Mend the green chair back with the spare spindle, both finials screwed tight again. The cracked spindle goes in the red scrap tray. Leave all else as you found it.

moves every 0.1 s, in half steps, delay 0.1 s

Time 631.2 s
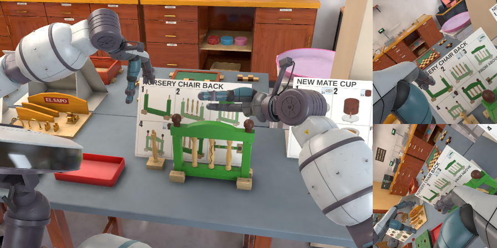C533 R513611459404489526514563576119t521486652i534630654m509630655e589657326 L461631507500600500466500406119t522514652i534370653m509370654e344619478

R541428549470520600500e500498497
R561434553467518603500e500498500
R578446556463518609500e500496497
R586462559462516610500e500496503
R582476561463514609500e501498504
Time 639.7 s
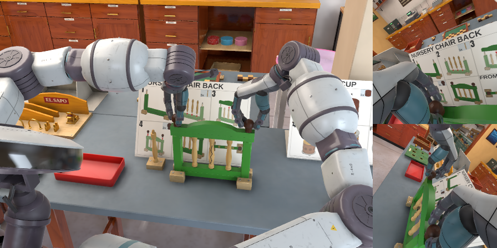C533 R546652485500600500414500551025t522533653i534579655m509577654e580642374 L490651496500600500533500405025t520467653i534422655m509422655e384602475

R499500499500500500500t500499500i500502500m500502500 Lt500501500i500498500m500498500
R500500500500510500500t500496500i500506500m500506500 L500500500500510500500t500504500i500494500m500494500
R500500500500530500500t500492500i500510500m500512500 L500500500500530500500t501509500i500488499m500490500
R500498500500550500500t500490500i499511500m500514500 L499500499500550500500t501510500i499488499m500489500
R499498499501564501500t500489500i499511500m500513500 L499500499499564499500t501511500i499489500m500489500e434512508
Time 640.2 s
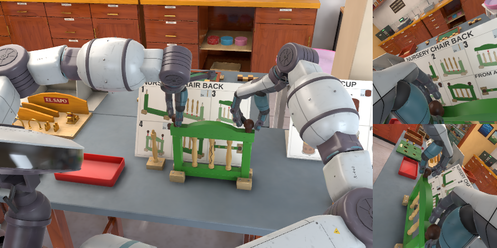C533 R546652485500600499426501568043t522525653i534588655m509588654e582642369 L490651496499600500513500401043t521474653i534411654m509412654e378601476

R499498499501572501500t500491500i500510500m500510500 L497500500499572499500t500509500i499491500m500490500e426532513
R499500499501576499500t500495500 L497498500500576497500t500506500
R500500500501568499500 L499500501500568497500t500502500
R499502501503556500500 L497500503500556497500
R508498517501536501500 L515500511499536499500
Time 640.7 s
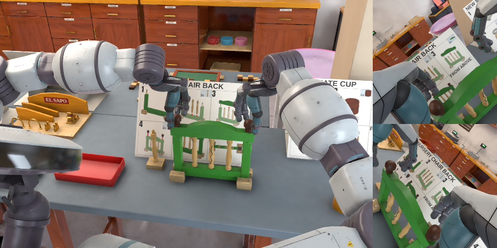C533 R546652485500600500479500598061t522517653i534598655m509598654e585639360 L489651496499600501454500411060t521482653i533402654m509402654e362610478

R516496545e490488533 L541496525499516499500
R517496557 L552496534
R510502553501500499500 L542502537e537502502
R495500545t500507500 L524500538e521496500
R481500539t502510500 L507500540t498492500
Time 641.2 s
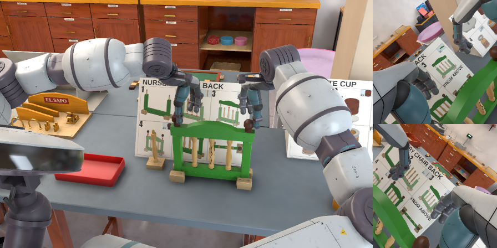C533 R549651496500600500486500599068t517510653i534598655m509598654e582637369 L500650502499600500448499415066t525488653i533402654m509402654e370611479

R468500527t505511500 L490500539t496491500
R461500514t509510501 L476502536t493492500
R459500497t511506501 L464502522t489495500
R464500478500502500500t512501501 L459500505t488501499
R480500466t508496501 L464500484t491506500
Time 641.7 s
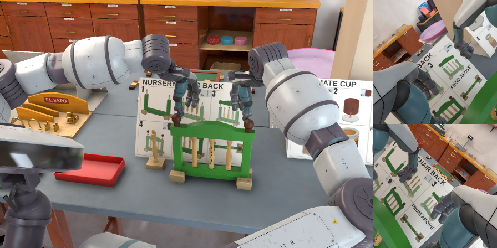C533 R541651499500600500485500599054t523524653i534598655m509598654e581637373 L494650510500600500448500414052t520474653i533402654m509402654e365612479

R500498462t501495500 L476500470t495508500
R514500468t497495500 L490500466t500508500
R527500476t494494500 L505500466t503506500e500490497
R534502490t492493500 L518500473t505505500e516484497
R539502505t488493500 L532500482t508502501
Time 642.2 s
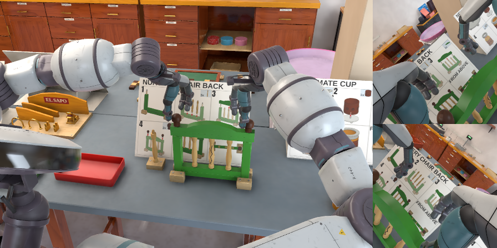C533 R543651491500600500486500599061t531517654i534598655m509598654e583638366 L491650502500600501448501415063t513485652i533402654m509402654e362611479

R539502519t485497499 L538500498t509500501
R527502532t484505499e494492517 L539502513t510495501
R508504541t489512499 L528504531t508490501
R487502539t496512499 L512504540t504487500
R472502528t501510500 L492500539t499488500
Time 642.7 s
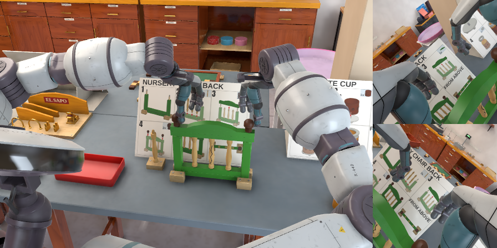C533 R548651498500600500486500599063t512515652i534598655m509598654e582637371 L500650505500600500448500415063t529485654i533402654m509402654e370611479

R465498512t505507500 L479498530t495492499
R463498495t507504501 L468498518t491496500
R468500480t510500501 L462500505t490501500
R480500469t511495502 L465500488t490506500
R496502463t510490502 L473500473t492511501e473494497
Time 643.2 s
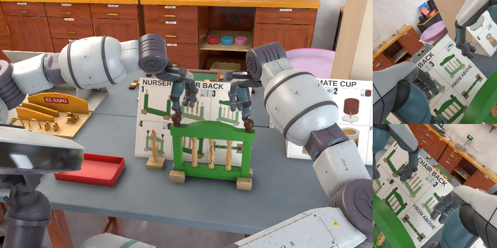C533 R540651497500600500485500599049t519529652i534598655m509598654e581637372 L493650509500600500448500415048t521470652i533402654m509402654e364613479

R512502465t506487502 L489500464t496514501e483490496
R527500470t501486501 L505500461t500514501
R536502486t496487501 L518502470t504509500
R540502502t492490500 L531500483t507505500
R533504519t490496500 L534502499t507500500
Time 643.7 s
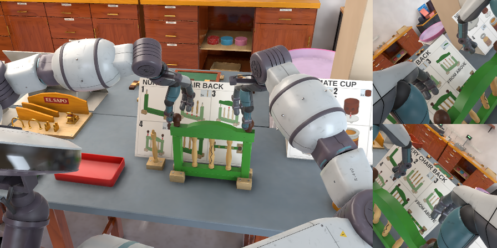C533 R545650491500600500486500599069t530509654i534598655m509598654e583638366 L494650501500600501447501415068t516490653i533402654m509402654e364611479

R523502531t489503499e494494517 L535502514t506496501
R505502538t491508499 L526502528t505491501
R488500540t495513500 L514502536t503488501
R474502531t500514500 L497502541t499486500
R464500519t506514501 L480502537t495487499
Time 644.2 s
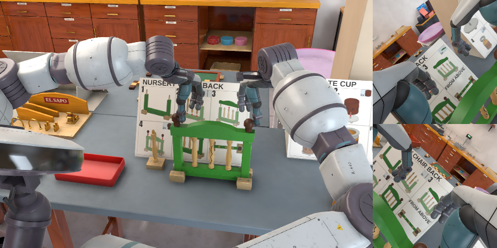C533 R547651498500600500486500599066t511512652i534598655m509598654e581637372 L500650506500600500448500415064t530486654i533402654m509402654e370612479

R460500501t510511500 L468500524t491490499e470502500
R463500483t513506501 L460500509t488496499e465502500
R475500469t513499501 L462500491t489502500e463498498
R492500461t509494501 L472500475t492507500
R512500465t505493501 L488500465t495510501
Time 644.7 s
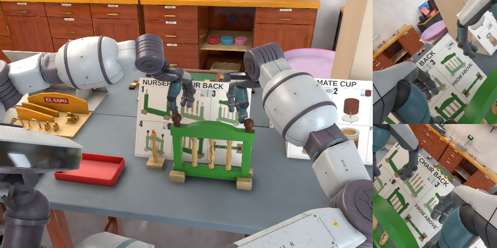C533 R540651495500600500485500599052t526526653i534598655m509598654e582637370 L491650507500600500448500415050t518472652i533402654m509402654e362612479

R527500473t501492501 L503500462t499511501
R535500488t497492501 L518500470t503510501
R537502502t492492500 L529500479t507508501
R536502516t490494500 L536500495t510503501
R530504530t488499500 L539502510t511498501
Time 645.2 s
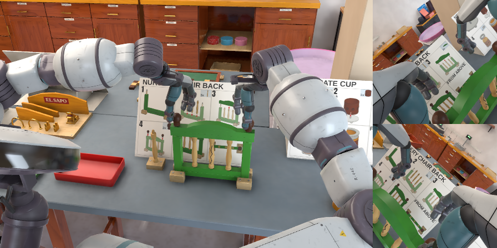C533 R546650492500600500486500599070t533508653i534598655m509598654e583638366 L495649501500600500447500415069t515492653i533402654m509402654e366611479

R514504539t487508500e490492528 L530504527t510492501e527496500
R494506544t487515500 L518504538t506488501e516498499
R476502536t493519500 L498502542t502487500e500500500
R462500521t500519500 L481500536t498489500
R459496502t506514500 L468498524t493492499
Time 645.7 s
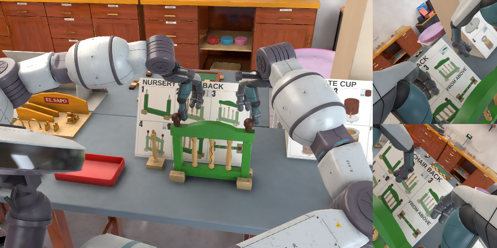C533 R546651500500600500485500599059t510519652i534598655m509598654e581637373 L499650508500600500448500415057t531479653i533402654m509402654e369611479

R464500484t509507500 L461500508t491498499
R469500472t510500501 L456500496t489504500
R471500465t508496501 L452502492t491509501
R484500458t506492501 L459500478t494512501
R507498454t502493500 L475500461t499507500e472494496
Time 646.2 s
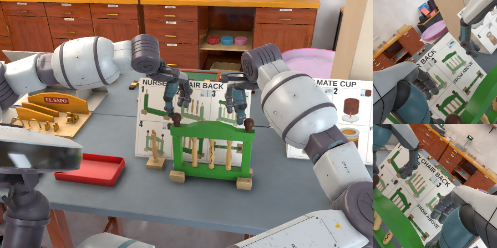C533 R537651493500600500486500599054t523524653i534598655m509598654e582638369 L488650507500600500448500415057t519479653i533402654m509402654e359613479

R532502455t499494500 L497502446t502504500e493486495
R550506463t498496500e515504454 L516504443t503501500
R542506478e510498467 L519504456
R520502493
hold
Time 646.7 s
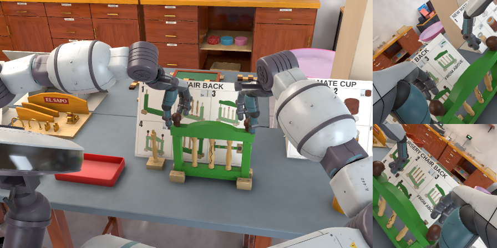C533 R546651484500600500486500599060t522518653i534598655m509598654e585638359 L490650495500600501448501415060t521482653i533402654m509402654e360610478

R497500503 L497500503
hold
R499498511 L518498508
R497494530 L543494523
R502496541 L551496535
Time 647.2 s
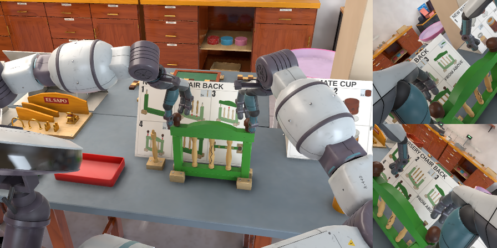C533 R545650487500600500486500599060t522518653i534598655m509598654e584638362 L493649498500600500448500415060t521482653i533402654m509402654e364611479

R515500540 L539500537
R519500536 L521500538
R512502540t498509500 L508502541t498491500e508500500
R497502541t499513500 L494504541t495490500
R478502539t502514500 L478502536t492491499
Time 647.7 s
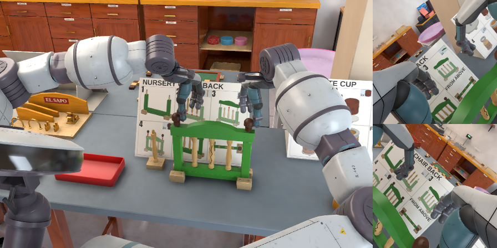C533 R549650496499600500485500599067t516511653i534598655m509598654e582637370 L500649506500600500448500415061t529483654i533402654m509402654e370611479

R465502524t506513500 L465504524t489494499
R459498508t508509501 L457502509t488500499
R462498488t509503501 L454500493t491505500
R476498473t504497501 L453498486t496507500
R493500466t500494500 L463498477t501506501e461494495
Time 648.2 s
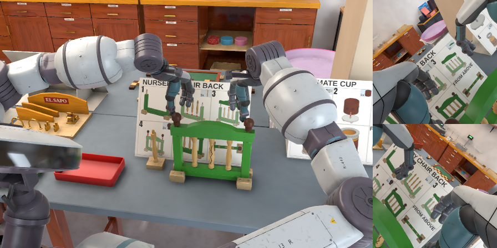C533 R540650498500600500485500599054t524524653i534598655m509598654e581637372 L489649508500600500448500415056t516478652i533402654m509402654e360613479

R506500465t498494500 L481500461t504504501
R518502470t496491500 L500502449t505502501
R532502479t493489500e510496472 L514506444
R534504472t491489500 L518506457
R529506458t487491500 L514504479
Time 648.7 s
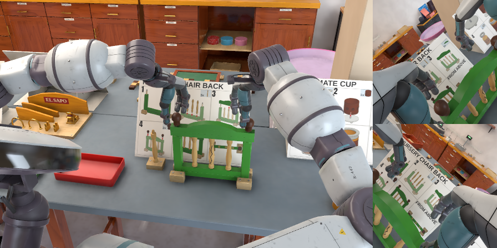C533 R544650490500600500486500599063t527515654i534598655m509598654e584637365 L489650496500600501448501415060t521482653i533402654m509402654e359611478

R518508460t488497499
Rt499502500
Rt503504500
Rt504505500
Rt503503500
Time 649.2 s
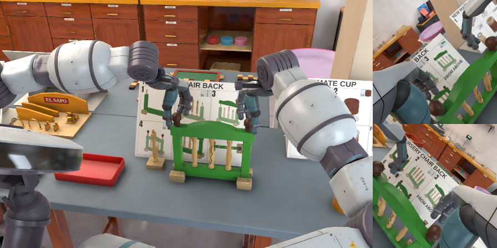C533 R546651485500600500486500599062t520516653i534598655m509598654e585638359 L489650496500600500448500415060t521482653i533402654m509402654e360611478

hold
R501500499
R501500499 L501500499
R501500499
hold
hold
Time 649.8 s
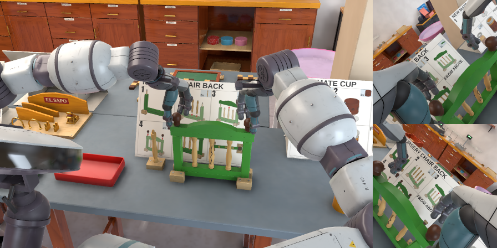C533 R546651485500600500486500599061t521517653i534598655m509598654e585638359 L490650496500600500448500415060t521482653i533402654m509402654e360611478

R483498523
R470494544
R487496539
R519498518
R533498510t499506500
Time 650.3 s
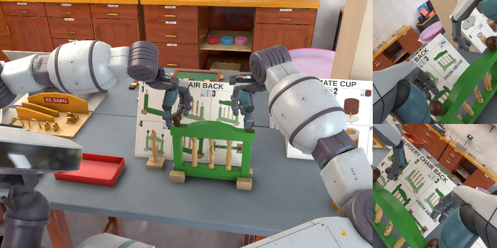C533 R544650491500600499486500599067t526511653i534598655m509598654e583638366 L489650496500600500448500415060t521482653i533402654m509402654e360611478

R535500517t495509500
R523502531t494512500e493494519
R511502536t495515499e492492521
R512502513t499516499
R517500480t503513499
